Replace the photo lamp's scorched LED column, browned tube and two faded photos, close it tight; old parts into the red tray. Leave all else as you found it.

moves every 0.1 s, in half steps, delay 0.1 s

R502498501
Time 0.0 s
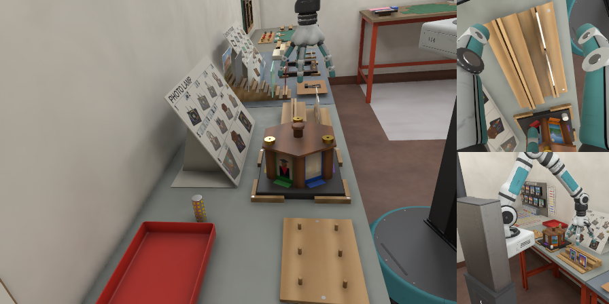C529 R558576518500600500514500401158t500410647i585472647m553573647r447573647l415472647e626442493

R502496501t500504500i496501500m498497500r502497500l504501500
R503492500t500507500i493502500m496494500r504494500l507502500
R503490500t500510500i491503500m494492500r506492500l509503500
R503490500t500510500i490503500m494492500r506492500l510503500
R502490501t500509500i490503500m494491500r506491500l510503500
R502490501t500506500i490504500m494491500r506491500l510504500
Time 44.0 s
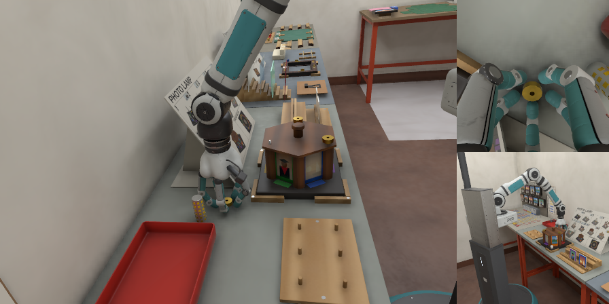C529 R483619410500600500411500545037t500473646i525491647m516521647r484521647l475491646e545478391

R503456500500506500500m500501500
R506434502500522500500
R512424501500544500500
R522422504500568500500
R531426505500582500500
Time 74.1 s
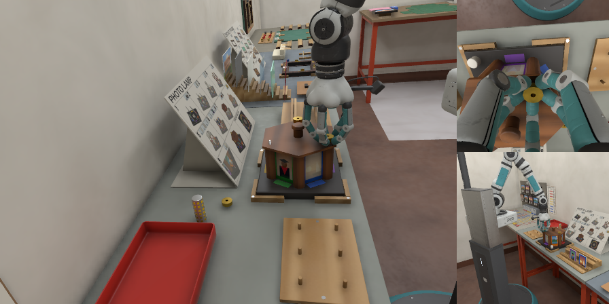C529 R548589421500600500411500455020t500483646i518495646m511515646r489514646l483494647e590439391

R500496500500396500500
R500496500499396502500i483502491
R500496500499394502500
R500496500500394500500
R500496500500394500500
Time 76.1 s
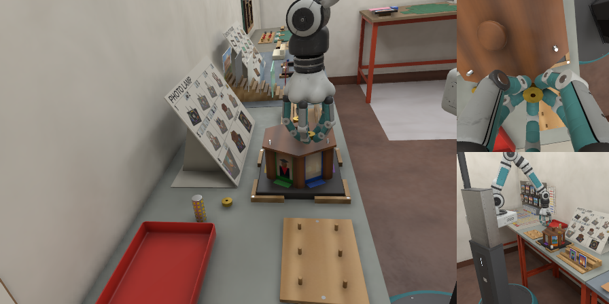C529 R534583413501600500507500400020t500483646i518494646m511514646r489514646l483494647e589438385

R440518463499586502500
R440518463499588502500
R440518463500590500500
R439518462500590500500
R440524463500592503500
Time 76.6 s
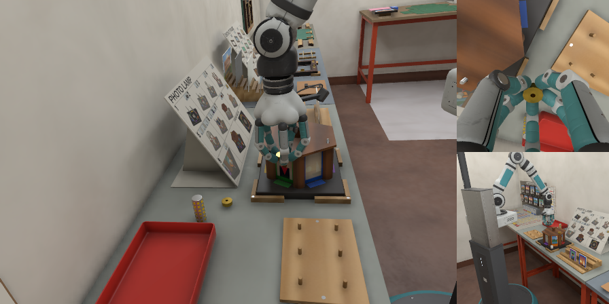C529 R516588403501600500431501427020t500483646i518494645m511515646r489514646l483493647e576444384

R443532465500592503500
R448542469500594500500
R454552471500594500500
R465562477499594502500
R475570484499592502500
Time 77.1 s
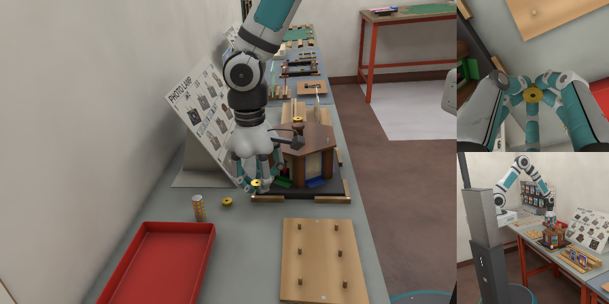C529 R502600394501600500400501506020t500483646i518494645m511515646r489514646l483493647e562454381

R484572491499578502500i484502491m489488491l519506489
R494568495502554501500
R498554499502530501500
R500536500
R504518501499502502500
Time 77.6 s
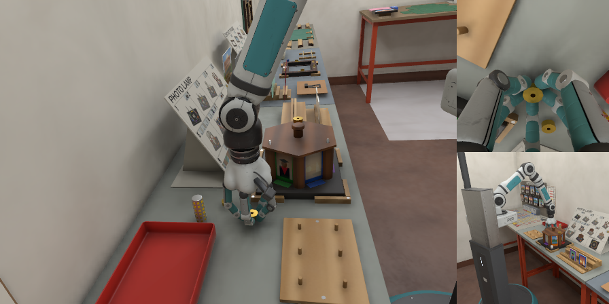C529 R498618392501600500417500555020t500483646i517494645m511515646r489514646l483494647e550467382

R502506501
R502500501
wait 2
Rt500507497i491502496m494493496r506493496l511503495
Rt500501500i499500500m499499500r501499500l501500500
Rt500499500i501500500m500501500r500501500l499500500
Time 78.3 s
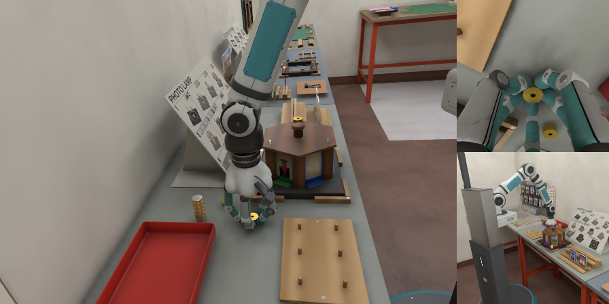C529 R498620392500600500417500556020t500483646i518494645m511515646r489514646l483494647e549469382

Rr499500500
Rt500499499i500500499m500501499r499500499l499500500
Ri500499499r499501499l499500500
Rt500496499i504498499m502504499r497504499l495498500
Rt500493500i507497500m504506500r496506500l492498500
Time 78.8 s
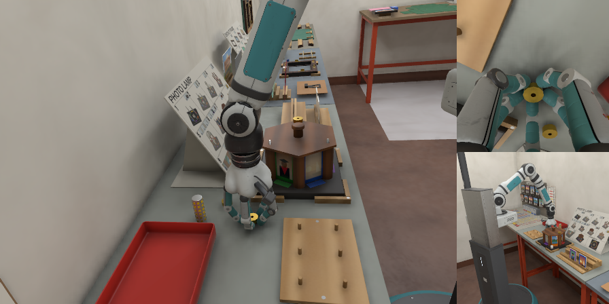C529 R498620392500600500417500556024t500480646i520494646m513516646r488516646l482493646e549469382

Rm504506501r497505501l490497501
Ri504499501m502503501l491498501
Ri500500501
Ri499501501
hold
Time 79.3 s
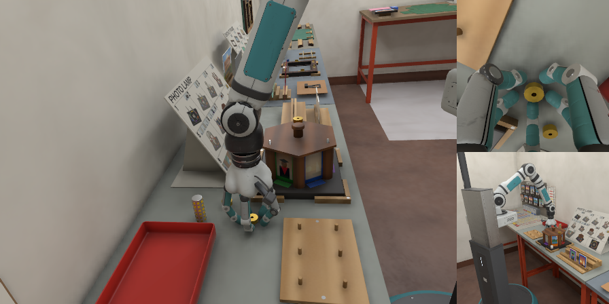C529 R498620392500600500417500556036t500474646i526491646m516521646r484521646l473491646e549469382

hold
R502478501l501500500
R503452502500506500500l502500500
R505426506500526500500l503501500
R509414512500548500500
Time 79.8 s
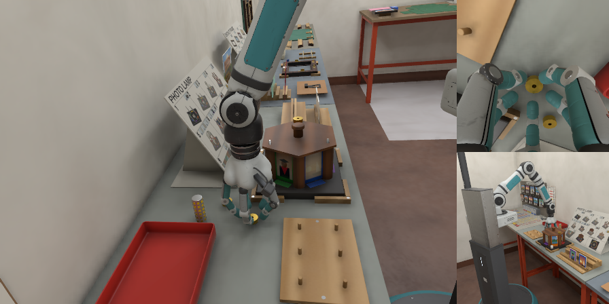C529 R499613392500600500419500559037t500473646i525492647m516522647r484521646l472491647e551466382

R515412524500568500500
R521418536500584500500
R530428550501590498500
R536438559501590498500
R543452567500590500500
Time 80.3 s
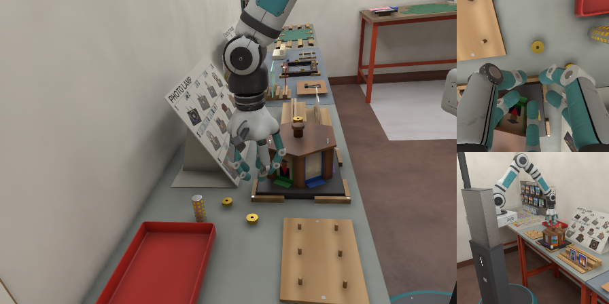C529 R504591401500600500478500598037t500473646i525492647m516522647r484521646l474492647e566451383

R546462572500590500500
R547468575500590500500
R547470575501590498500
R547470575501590498500
R545470576500590500500
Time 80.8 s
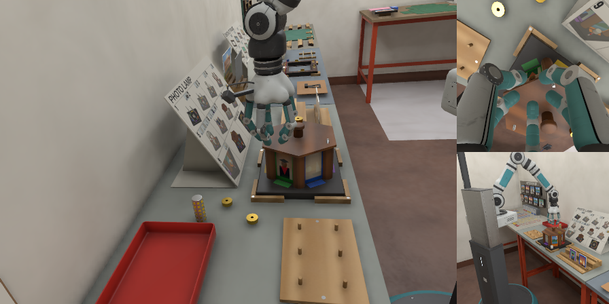C529 R516582421500600500559500581037t500473646i525492647m516522647r484521646l474492647e577445389

R547470575500590500500
R547470575501590498500
R548470576501590498500
R547472575501590498500
R546480572501590498500
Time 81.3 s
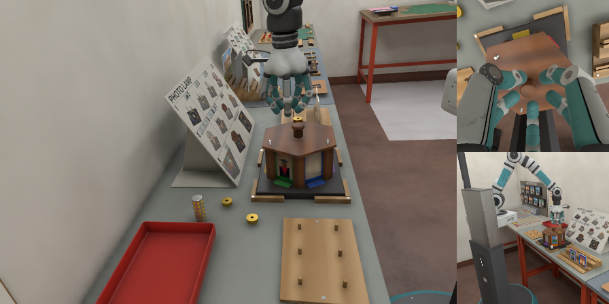C529 R529574442500600499600500508037t500473646i525492647m516522647r484521646l474492647e586442395

R541492565501586498500
R528512546500570500500
R515526524500550500500
R507518508501526498500
R503506500503508500500
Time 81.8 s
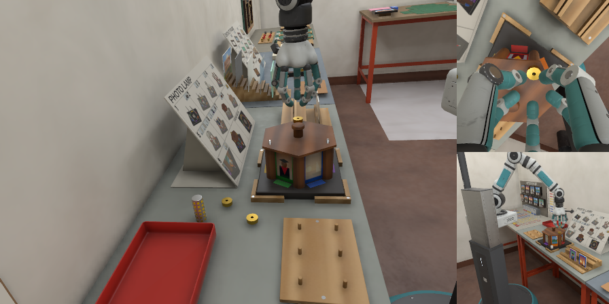C529 R537576454500600499585499447037t500473646i525492647m516522647r484521646l474492647e589443401

hold
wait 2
R501498498
hold
R500498497
hold
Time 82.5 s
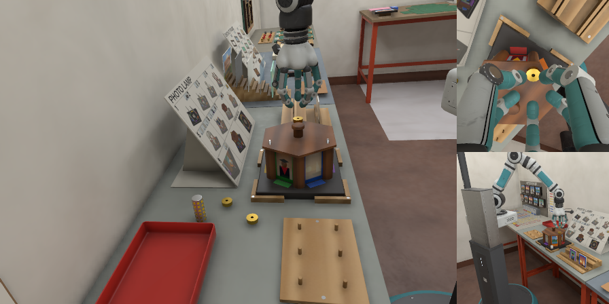C529 R537576454500600500584500446037t500473646i525492647m516522647r484521646l474492647e588444401

R501498498
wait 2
R504516498
R504534498
R503548500
R503552500t500501500i498500500m499499500r501499500l502500500
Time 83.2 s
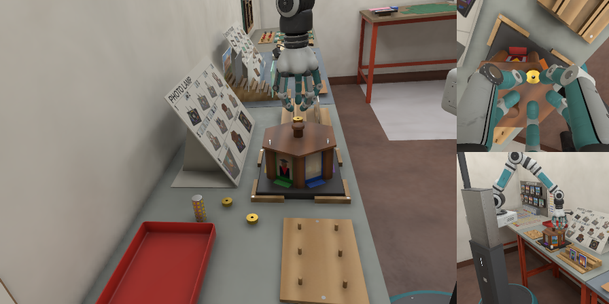C529 R537580454500600500584500446037t500473646i525492647m516522647r484521646l474492647e587445403

R503542500t500504500i495502500m497496500r503496500l505501500
R501526498t500508500i492503500m495493500r505493500l508502500
R501512498t500510501i490503500m494491500r507491500l510503500
Ri494502500m497496500r503496500l505502500
Rt500504500i499500499m499499499r501499499l505502499
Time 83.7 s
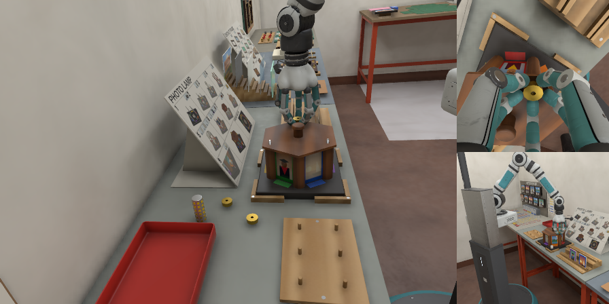C529 R537589454500600500584500446024t500480647i519494647m512516647r488516647l480493647e583449407

Rt500504497i492502496m495494496r505493496l507503496
R502500497500494500500t500509494i485505492m491488492r510487492l514505492
R504498498500458500500t500513492i479506488m488483488r513483488l519506488
R503498500500416500500i480506488m489484489r512485489l518506489
R501498498500398500500
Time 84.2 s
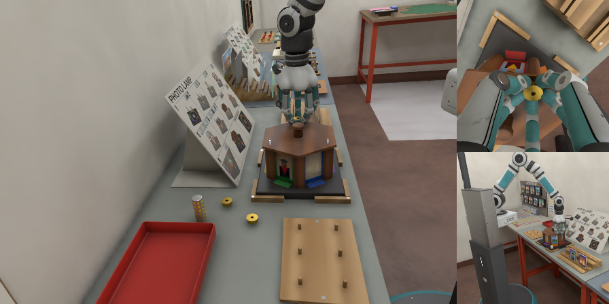C529 R537589454500600500590500457020t500482647i518495647m511515646r489514647l483494647e583449407

R501498498500394500500i481505489m490485490r513486489
R501498498500394500500t500512493
R501498498500394500500
R501496498500394500500
R501496498499394502500
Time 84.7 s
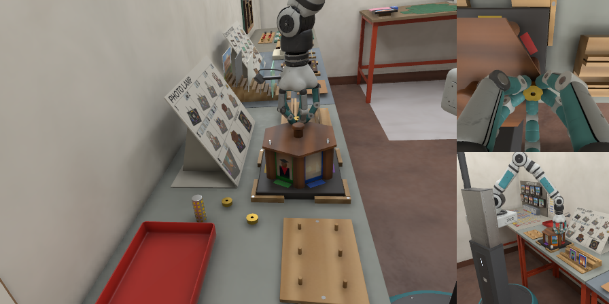C529 R537589454500600500586500551020t500483646i518495647m511515646r489514647l483495646e583449407

R501498498497396500500
R501498498500396500500
R501496498500394500500
R501496498500394500500i481504489m489486490r514487489l518504490
R501498498500394500500
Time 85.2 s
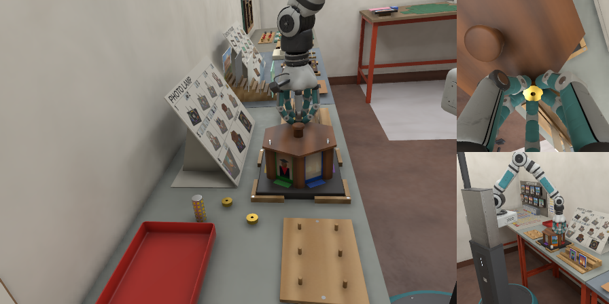C529 R537589454500600500504500600020t500483646i518495647m511515646r489514647l483495646e583449407

R501498498500394500500
R501496498500394500500
R501498498499394502500
R501498498499394502500
R501496498500394500500
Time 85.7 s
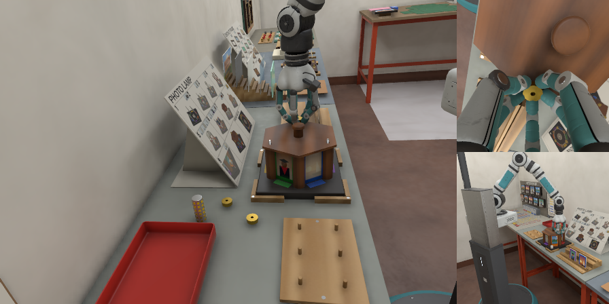C529 R537589454500600500418500558020t500482646i518495647m510515646r489514647l483494647e583449407

R501498498500394500500
R501498498500396500500
R501496498500396500500
R501498498500394500500
R501498498500394500500t500510495i484504492m492488493r511490492l515504492
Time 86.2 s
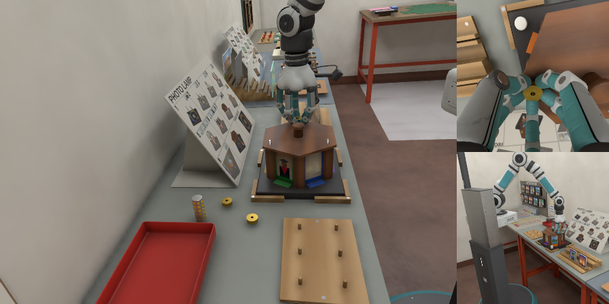C529 R537589454500600500407500464020t500482646i518495647m511515646r489514647l483494647e583449407

R501496498500394500500t500504498i494501497m497496497r504496497l506501497
R501498498499394502500t500499500i501500500m500501500r499500500l499500500
R501498498499394502500
R501498498500398500500t500499500r500501500l499500500
R501498498500458500500i500499500m501500500r500501500
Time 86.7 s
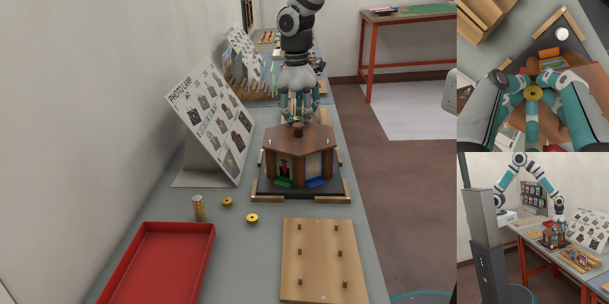C529 R537589454500600499480499402023t500480647i520495647m511516647r487515647l481493647e583449407

R501498498500542500500t500498499i502499499m502502499r500503499l498499499
R503498500502592501500t500495499i504498499m504504499r498505499l496499499
R503498500502604501500i504498499m503504500r498504500l496499500
R501498498500606500500t500497501i502499500m501502501
R501498498500606500500
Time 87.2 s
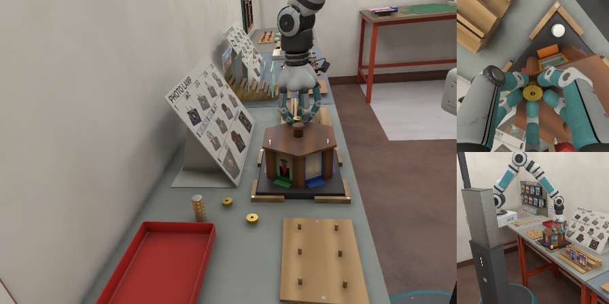C529 R537589454500600500450500413031t500476646i523493646m514519646r486519646l478493646e583449407

R501500498500606500500
R501498498500606500500
R503498500500604500500
R503498500500604500500
R501498498500606500500
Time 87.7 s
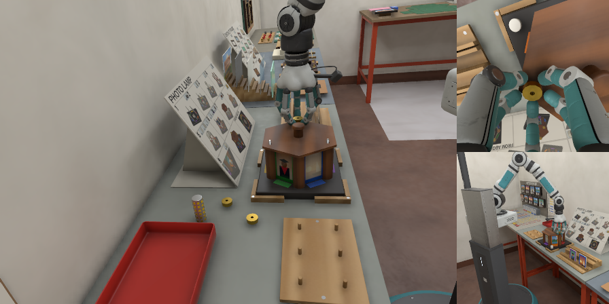C529 R537589454500600500400500505033t500475647i523493647m514520647r485519647l477492647e583449407

R500498500500606500500
R500498500500606500500
R503500500500606500500
R503498500500604500500
R501498498500604500500
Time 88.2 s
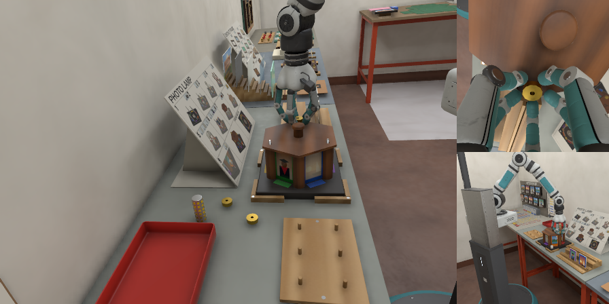C529 R537589454500600500442500581033t500475647i523493647m514520647r485519647l477492647e583449407

R501498498500606500500
R501498498500606500500
R503498500500606500500
R501498498500606500500
R501500498500604500500
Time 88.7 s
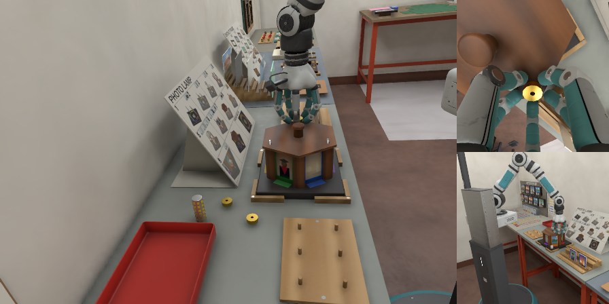C529 R537589454500600500536500593033t500475647i523493647m514520647r485519647l477492647e583449407

R501500498500604500500
R503498500500606500500
R503498500501606498500
R501498498501606498500
R501498498500604500500t500505500i497501500m498496500r502497500l503501500
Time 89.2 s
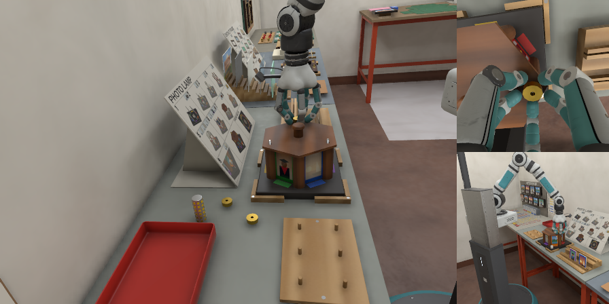C529 R537589454500600500598500521033t500475647i523493647m514520647r485519647l477492647e583449407

R501498498500604500500t500506500i493502500m497495500r504495500l507502500
R503498500500586500500t500506500i490503500m497495500r503496500l505502500
R501498498500544500500t500506500i495502500m496495500r504496500l505502500
Rt500501499i499500499m499500499r501499499
Rt500506497i493503496m495494496r505493496l508502496
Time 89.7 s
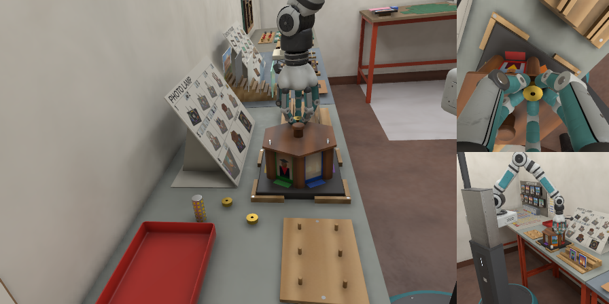C529 R537589454500600499584500446024t500480648i518494648m512516648r488517647l481494647e583449407

Rt500511494i486505492m490488491r508487492l514504492
R501498498502480501500t500513493i483506490m489486490r509485490l516504490
R503498500502440501500t500510495i487505493m491488493r507488493l512503493
R501498498500408500500
R501498498500396500500t500510495i486504493m493487493l512505493
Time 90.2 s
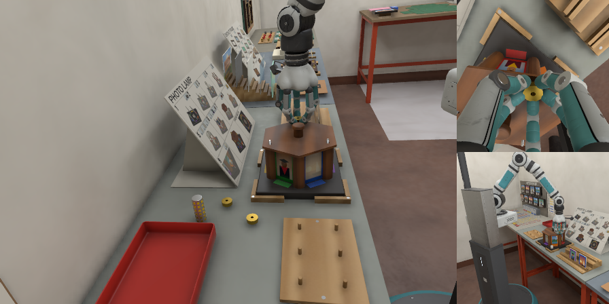C529 R537589454500600500593500464021t500482647i517495647m510516647r489515646l483494646e583449407

R501498498500394500500t500512493i484505490m492485490r510487491l515506491
R501498498500394500500t500513493i482505490m491483489r511485490l516507490
R503498500500394500500i482505489
R503496500499394502500t500513493
R503496500499394502500
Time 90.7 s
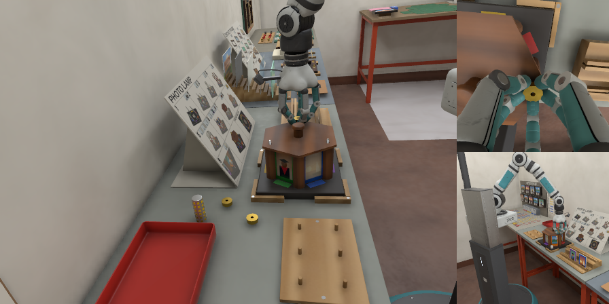C529 R537589454501600500582500558021t500482647i517495646m510515647r489515646l483494646e583449407

R503498500500394500500
R501498498500396500500
R501496498500396500500
R503496500500394500500
R501498498500394500500
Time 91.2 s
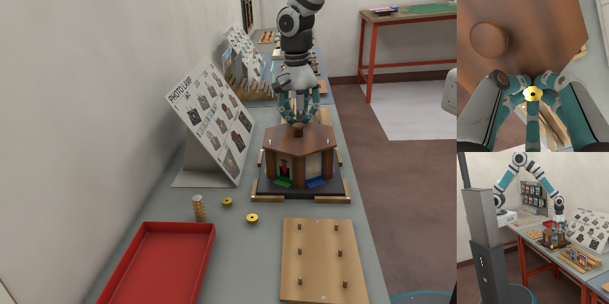C529 R537589454500600500497500600021t500482647i517495646m510515647r489515646l483494646e583449407

R501496498499394502500m492483490l516507490
R503496500499394502500
R501498498500394500500
R501496498500394500500
R501496498500394500500i483506490r509484490
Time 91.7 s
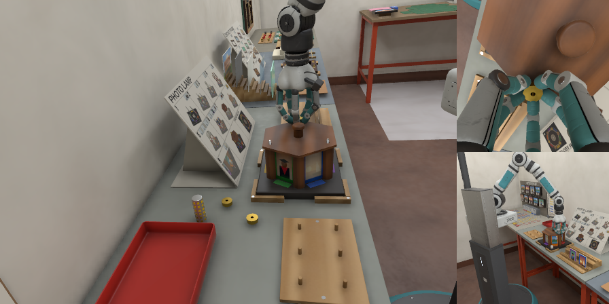C529 R537589454500600500414500551021t500482647i516494646m511515647r490515646l483495646e583449407

R501498498500396500500
R501496498500396500500
R501496498500394500500
R501498498500394500500
R501498498499394502500t500508496i489504494m495489494r506490494l510504494
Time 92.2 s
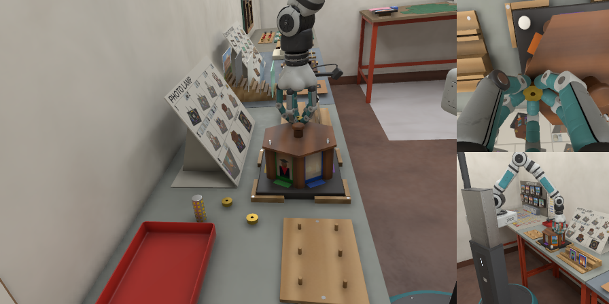C529 R537589454500600500410500456021t500482647i517494646m511515647r489515646l483495646e583449407

R501496498499394502500t500501499i498501499m499498499r501498499l502501499
R501496498500394500500t500499500i501500500m500501500r500501500l499500500
R501498498500394500500m500501500r500501500
R501498498500414500500m501500500r500501500l499500500
R501498498500492500500t500499500i500499500m501500500r499501500
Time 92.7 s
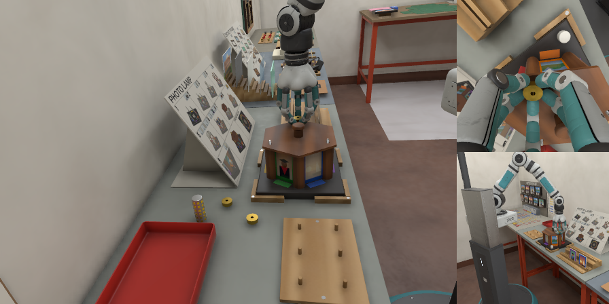C529 R537589454500600500488500401024t500480647i519494647m511517647r488516647l482493647e583449407

R501498498500568500500t500496499i503498499m503502499r498503499l496500499
R503498500500600500500t500495499i505498499m503503499r497503500l495499499
R503498500500606500500i505499499l496499500
R501500498500606500500t500499500i503500500m501502500
R501500498501604498500
